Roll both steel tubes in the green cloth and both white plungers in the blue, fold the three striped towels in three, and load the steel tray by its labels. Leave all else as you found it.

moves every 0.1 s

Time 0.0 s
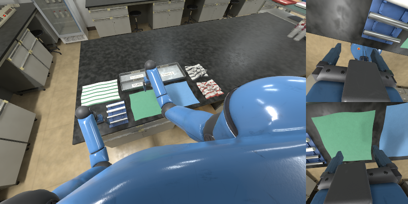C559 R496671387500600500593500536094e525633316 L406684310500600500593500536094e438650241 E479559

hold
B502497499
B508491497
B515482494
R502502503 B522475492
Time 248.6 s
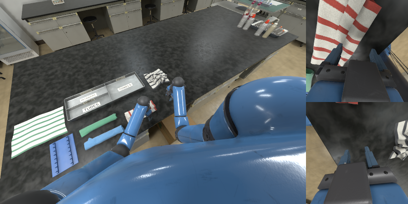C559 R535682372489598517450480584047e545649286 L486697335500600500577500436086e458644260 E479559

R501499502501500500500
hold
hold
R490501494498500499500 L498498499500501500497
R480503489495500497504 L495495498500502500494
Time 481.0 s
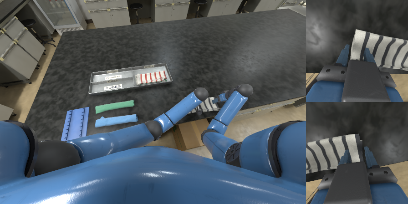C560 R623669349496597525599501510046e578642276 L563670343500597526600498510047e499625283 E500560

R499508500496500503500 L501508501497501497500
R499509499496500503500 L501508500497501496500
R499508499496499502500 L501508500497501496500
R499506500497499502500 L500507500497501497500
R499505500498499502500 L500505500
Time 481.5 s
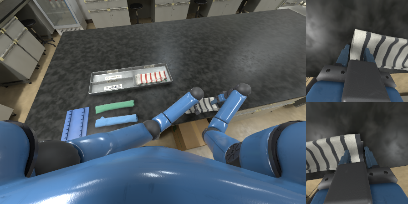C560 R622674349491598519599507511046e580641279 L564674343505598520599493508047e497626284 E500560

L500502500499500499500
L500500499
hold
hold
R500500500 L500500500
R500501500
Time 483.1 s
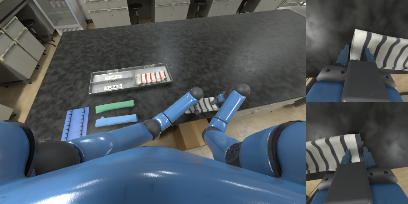C560 R622675349491598519599507511039e580641279 L564675344505598519599493508044e497625285 E500560

R496501500499500502495 L504501501501500498500
R496501500 L504500501501500498490
R497502500500500502494 L504500501500501498484
R497502500 L503500500
R496502500500500502495 L503501501500500499495
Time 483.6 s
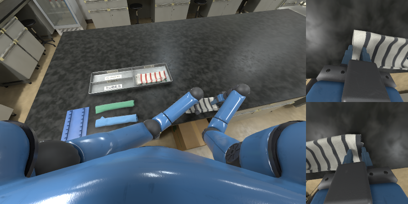C560 R621675349489598518599509511025e580641279 L566675344508598519599491508024e497625285 E500560

R496501500 L503501501
R496501500500499502494 L503501501501500498495
R497501500
R497501500500500502495 L502501500500500499495
R497501500 L503501500500500499500
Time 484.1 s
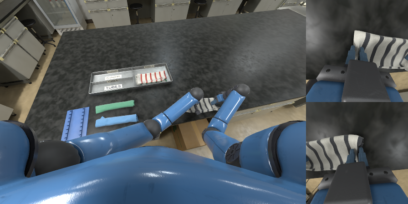C560 R619675349486597518599512512015e580641279 L567675344510597520599488508015e497625285 E500560

R498501500500500501495 L503500500500501499495
R498501500500500501500 L502501500500501498500
R498501500499500501497 L502501501500500498497
R498501500499500502500 L502501501
R498501500 L502501501500500499495
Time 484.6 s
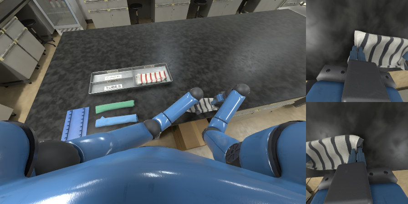C560 R618675349484597517598514512008e580641279 L568675344512597520599486507003e497625285 E500560

R498501500500499501500 L503501501
R497501500500499501500 L502502500500500499500
L501501500
hold
R500502501
L500502500
hold
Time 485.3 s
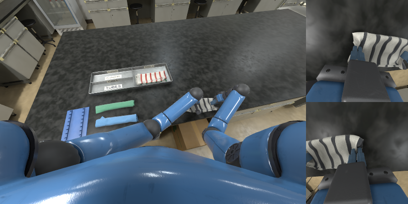C560 R617675349483597517598515513008e580641279 L569675344514597520599484507003e497625285 E500560

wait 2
R500500500 L500500500
R500498500501500500500 L501498500501501500500
R500496501 L501496500
R500494501502500500500 L500494500501500500500
R499492500 L500493500502500501500
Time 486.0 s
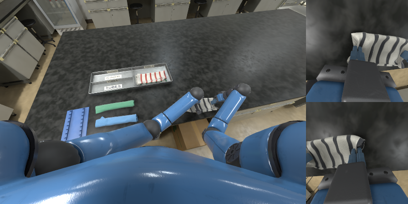C560 R617673349483597519598515513006e580641279 L569673344514597522599485506003e497625284 E500560

R499492500501500501500 L500492500
R500492500502500501500 L501492501502500500500
R500493500 L501493501
R500494500501500500500 L500494500501500500500
R500494500501500500500 L500493500501500500500
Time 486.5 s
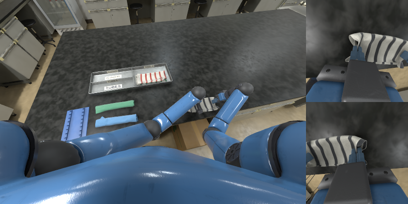C560 R617669349482596521598515513006e580641279 L569669344513596524599485506003e497625284 E500560

R500495500 L500495500501500500500
R499496500501500500500 L500496500
hold
hold
hold
R500498500500500500497 L500499500501500500504
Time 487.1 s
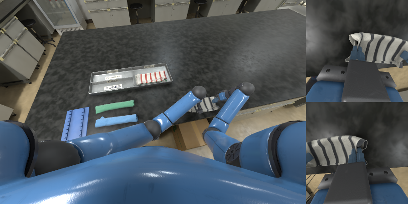C560 R617668349482596522598515514006e580641278 L569668344513596525599485506003e498625284 E500560

R500497500501500500500 L500497500
R500496501 L500496500501500500500
R499496501501500500504 L500496501
R499495501 L500496501501500500500
R499496500501500500504 L499495501502500500500
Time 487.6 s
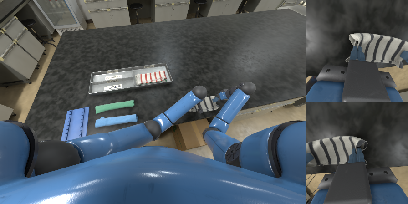C560 R616666350482595524598515514005e580641279 L570665345513595527599485505003e498625284 E500560

R499495500 L500495501
R500495500501500501500 L500495500501500501500
R500495501502500501500 L500495500
R499496501 L500495501501500500500
R499496501501500500500 L500495501
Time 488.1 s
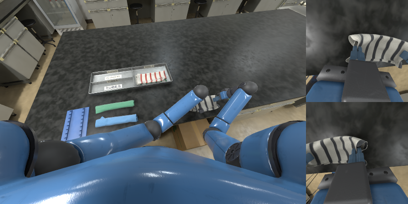C560 R616663350481595526598516514005e581641279 L569663345513595529599485505003e498625283 E500560

R499495500 L500496501501500500500
R500496500501500500500 L500497501
R500498500 L500498500501500500500
R500499500
hold
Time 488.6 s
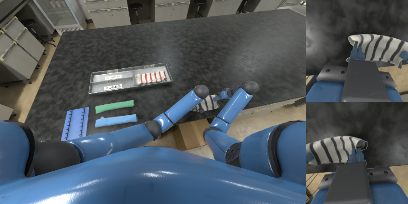C560 R616662350481594527598516514005e581641279 L570662345513594530599485505003e498625283 E500560

hold
R498495505501500500500 L497494504501500500500
R496489510503500500500 L494489508502500500500
R494486513503500500500 L492486512503500500500
R492485514503500500500 L490485513503500501500
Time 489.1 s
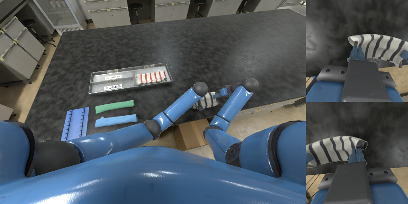C560 R614658354481593530598515515005e581640281 L567657349512593533599485504003e498625284 E500560

R491486514503499500500 L489486513503499501500
R490489514 L488489513
R488490514 L485491513501499500500
R485491514501499501500 L483491513501499500500
R481492513502499501500 L480492512
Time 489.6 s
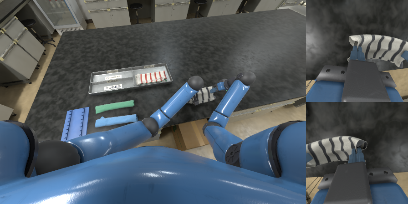C560 R607652362480592533597515517005e581638285 L559652357511592536599486506003e495625287 E500560

R479492513 L477493512501499500500
R477493513501499500500 L475494511
R475493513 L474494512501499500500
R474494513501499500500 L474494512
R473495513 L473495511501499501500
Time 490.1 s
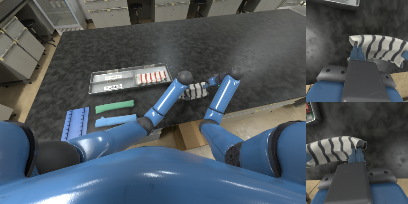C560 R594649369480592534597515518005e576637289 L545648363511592538599485507003e489628289 E500560

R473495513501499500500 L473495512
R474495513 L474496512
R475497513 L475497512501499500500
R476498513501499500500 L475498512
R477498513 L475498512
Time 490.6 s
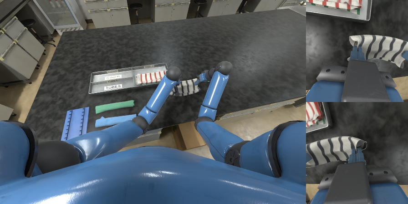C560 R580647377479591535597514520005e571637293 L531647370510591539599486508003e482631291 E500560

R476498513 L476498512
R476498513500499501500 L475498512500499500500
R476498513 L475498512
R476498513 L475499512501499501500
R475498513501499500500 L475499512
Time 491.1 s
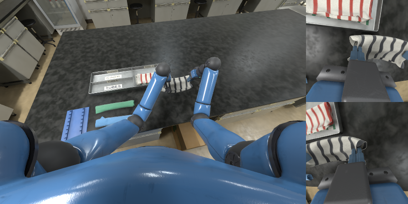C560 R567646384478591535597515521005e566635297 L517646377509591540599486509003e476632294 E500560

R475498513 L474498512
R475498513 L474498512
R476499514 L475499512500499500500
R476499514 L476499512
R477499513501499500500 L477498513
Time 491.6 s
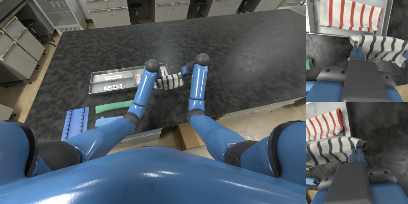C560 R553646392478591535596515522005e560632302 L504645384509591540599486510003e470632297 E500560

R478498513 L477498513501499500500
R478499513 L478499512
R479499514 L479500512
R480499514500499500500 L479499514
R481499514 L480499514
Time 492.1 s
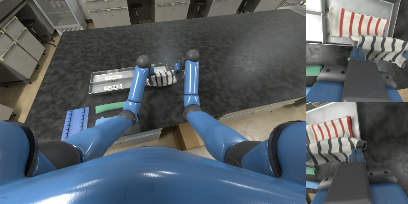C560 R542645400478591535596515523005e555628307 L492645391509591541598486511003e465631300 E500560

R482500515 L482500514500499500500
R482500516 L482501515
R482501517 L482501516
R482502518501499500500 L481502516
R482503518 L481503517
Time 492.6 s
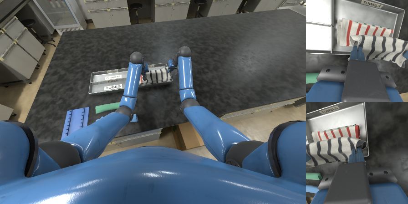C560 R532646409477591535596515524005e550622313 L482646400508591541598486511003e461628305 E500560

R482503517 L482504517
R484503517 L483504517500499500500
R485504516500499500500 L485503516
R487504515 L487503514
R489503513 L488503512
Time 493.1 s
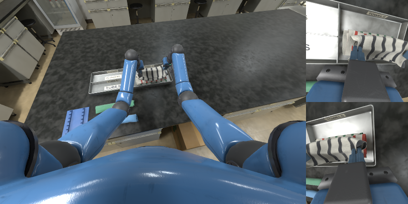C560 R524649418477591535596514525005e546613320 L474649409508591541598486512003e457624310 E500560

R491502511 L490502510
R493501508 L493502507
L497501504
R499500501 L499500501
hold
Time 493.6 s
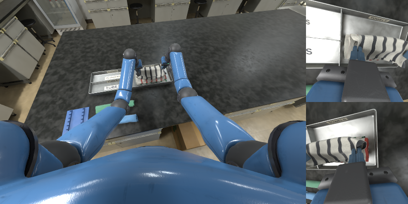C560 R521650421477591535596515525005e544609322 L471649411508591541598486512003e456622313 E500560

hold
R500499499
hold
R500501500 L500501500
R501503500499500500500 L500503500
R501505500 L500506500499499500500
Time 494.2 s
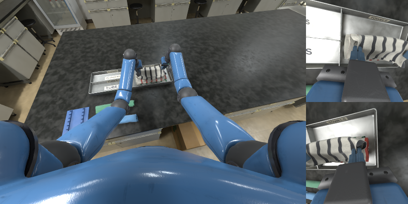C560 R521650421477591534596515525005e544609323 L471650411508591541598486512003e455622312 E500560

R501508500499500500500 L500508500
R501510500 L500508500499500500500
R501509500498500499500 L500510499498500499500
R501510500 L499510500498500499500
R500510500498500500500 L499510500498500500500
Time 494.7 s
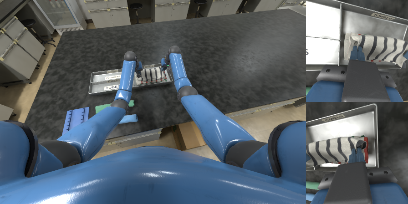C560 R522655421478592532596515524005e544607323 L471655412509592538598485513003e455622313 E500560

R501511499498500500500 L499510499498500500500
R501510499498500499500 L500510498498500500500
R502510498498500499500 L499511498498500499500
R502510497498500499500 L499511497498500499500
R502511497498500500500 L498511496498500500500
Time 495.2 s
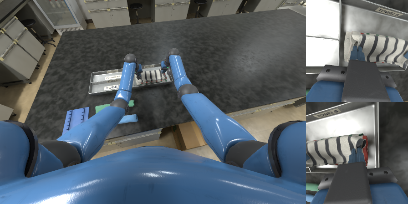C560 R522662421478594528596515524005e544605325 L471662411510593534598485513003e455622313 E500560

R501510498498500500500 L498510497498500500500
R502509499498500499500 L498509498498500500500
R502508499 L498508499498500500500
R502508499499500499500 L498508499
R502508499 L498507499499499500500
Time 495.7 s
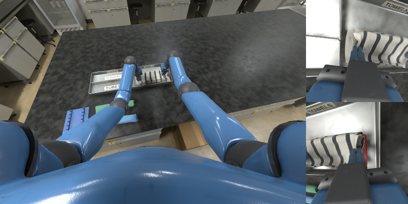C560 R523667420479594525596515523005e544602326 L470667410510594531598485514003e454622313 E500560

R502506500499500500504 L499506499
R502504500 L499504499499500500500
R501502500 L499503499
R501502500
hold
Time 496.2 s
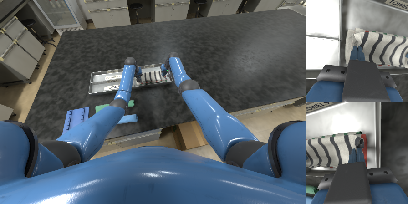C560 R523669420478595524596516523006e545600328 L470669410510595530598485514003e454622313 E500560

hold
R501499500
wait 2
R501500500500500499510 L499500499500500500510
R502500500500500499508 L498500499500500501509
R502500501 L497500499
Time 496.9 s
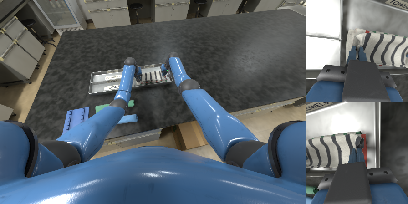C560 R524669420479595524596515523005e545600328 L469669410510595530598485514013e454622313 E500560

R503500501500501499515 L498500499500499501507
L498500500
R502500500500500499513 L498500500500500500508
R502499500 L498500499500500501500
R503499500500500499500 L498500499
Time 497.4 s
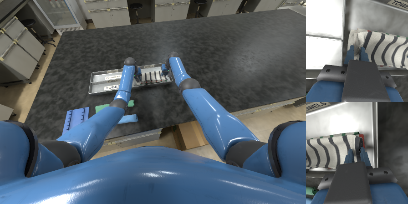C560 R525669420481595524596514523024e545599328 L468669409508595530598487515020e454622313 E500560

R504500500500500499497 L498499499499500501500
R504500501500501498500 L497499499499500502500
R504500501501501498500 L496499499500499502500
R504500501501501498509 L496500499500499502500
R506500500500501498500 L496500499499499502500
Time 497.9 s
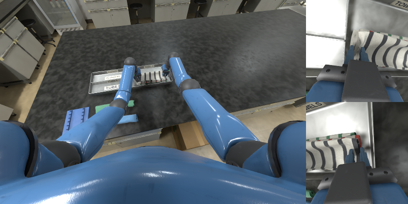C560 R527670421484595525597511521021e545599328 L466669409505596529598490516020e454622313 E500560

R506498501500500497490 L497499499499499503500
R505498501501500498500 L497497499
R504497501501501498500 L497496499501500502500
R504496499501501498496 L497495499501500502500
R504492500502500499500 L497493498500500502500
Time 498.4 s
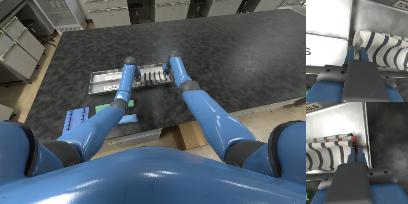C560 R530668421488596527598506521011e545601327 L464668408501596529598494517020e454622313 E500560

R504492499502500499500 L497491498501499502500
R504490498502501498509 L498490497502499503500
R504487495502501497500 L498487494502499503500
R504483493503501497500 L498484491502499503503
R504483490504501498500 L499484489502499503500
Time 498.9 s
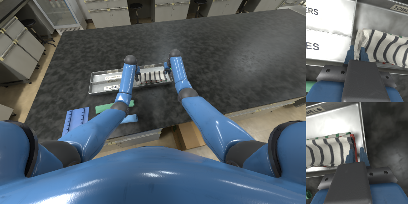C560 R532661419492595532598501520020e545610322 L463661405496594533598498518020e455625310 E500560

R504484488503501499508 L499484488502499503507
R503485486502500500500 L499486485
R502487484501500500507 L500488483501500501515
R500489481501500500500 L500489481
R499490480501500500506 L500489480501500500505
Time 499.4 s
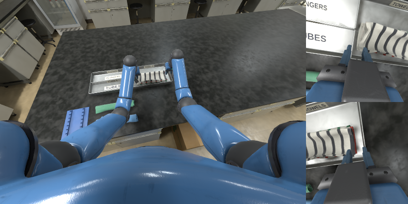C560 R533654410493593535598500519040e546620314 L463654396493593535598500519040e455630304 E500560

R499492481 L500491482
R499494485 L500494485
R499496492 L499497492
hold
hold
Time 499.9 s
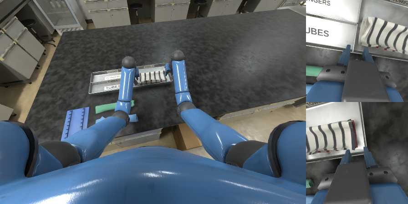C560 R533651405493593535598500519041e546625310 L463651392493593535598500519040e455633300 E500560

L500500500
R500500500
B500501501
B500504502
B500507503
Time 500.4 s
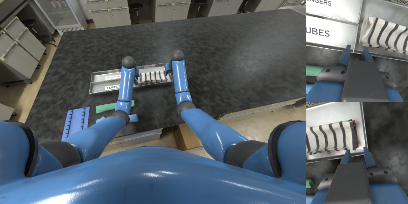C560 R532652405493593535598500519041e546625310 L462651392493593535598500519040e455633301 E500560

B499508504
B499509506
B500509506
B500508504
B500505503
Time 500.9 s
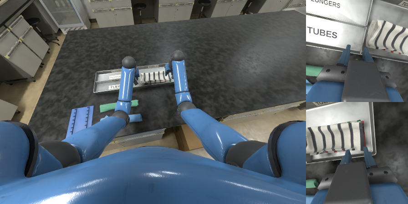C560 R533652405493593535598500519041e547625310 L463651392493593535598500519040e456633301 E500560

L501500500 B500503502
hold
hold
hold
B500501501
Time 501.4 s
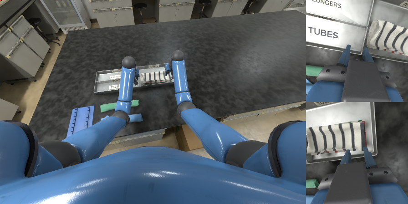C560 R533652405493593535598500519041e546625310 L463651392493593535598500519040e455633301 E500560

B500502501
B500502501
B499502501
B499503502
B500503502
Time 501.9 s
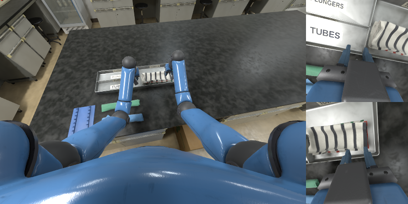C560 R533652405493593535598500519041e546625310 L463651392493593535598500519040e455633301 E500560

B500503501
B500503501
B500504502
B500504503
B500504503
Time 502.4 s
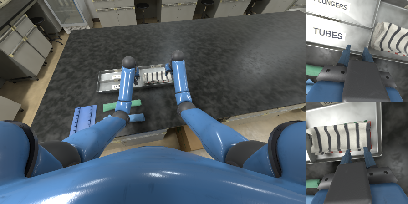C560 R533652405493593535598500519041e546625310 L463651391493593535598500519040e455633301 E500560

B500504503
B500505502
B500505502
B500505503
B500505504
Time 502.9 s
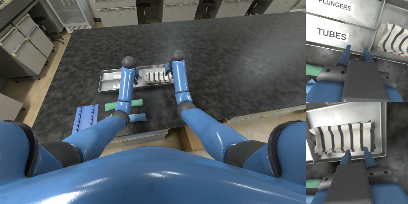C560 R533652405493593535598500519041e546625310 L463651392493593535598500519040e455633301 E500560

B500506504
B500506504
B501506504
B501506504
B501507504
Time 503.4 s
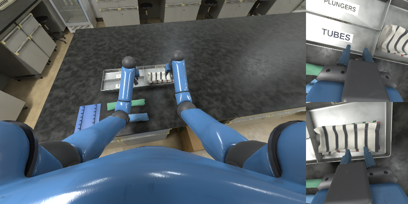C560 R533652405493593535598500519041e546625310 L463651392493593535598500519040e455633301 E500560

B501507504
B502507504
B502507505
B500494497
B501486492
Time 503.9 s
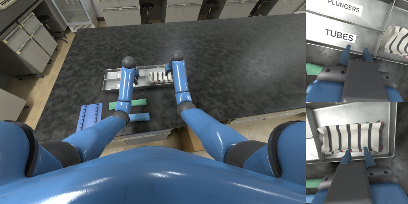C560 R534651405494593535598500519041e547625310 L464651392494593535598499519040e456633301 E500560

B501487491
hold
hold
hold
hold
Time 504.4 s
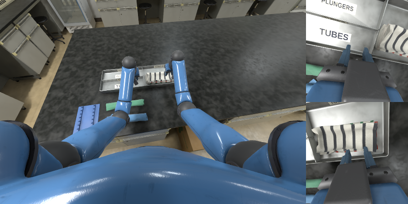C560 R533651405493593535598500519041e547625310 L463651392493593535598500519040e456633301 E500560

hold
hold
hold
hold
hold
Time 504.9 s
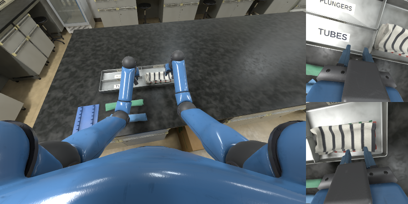C560 R533652405493593535598500519041e546625310 L463651392493593535598500519040e455633301 E500560

B500500500
hold
hold
hold
hold
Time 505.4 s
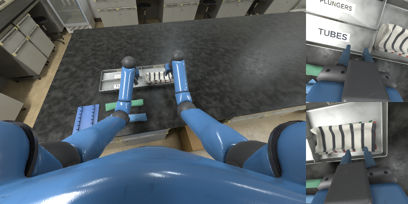C560 R533652405493593535598500519041e546625310 L463651391493593535598500519040e455633301 E500560

hold
hold
hold
R500498500 L500498500
R500492500e500493500 L500492500e500493500
R500485500e500485500 L500485500e500485500
